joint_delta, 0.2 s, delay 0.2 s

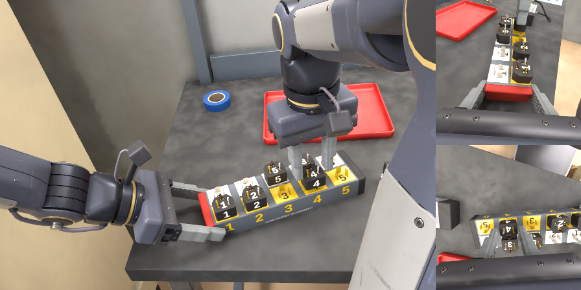R joints -31 17 -23 102 -15 66 -6, 423 -193 79, 0 0 -100, -35 94 0, 37. L joints -13 24 3 132 98 25 30, 381 -30 24, 29 -77 -57, -94 -35 0, 75. Torso joints 415. Camera 1 -165 489, 75 19 -63, 11 -98 -17

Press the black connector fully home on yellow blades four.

R498500502488501513500500 L499505499500506498494490
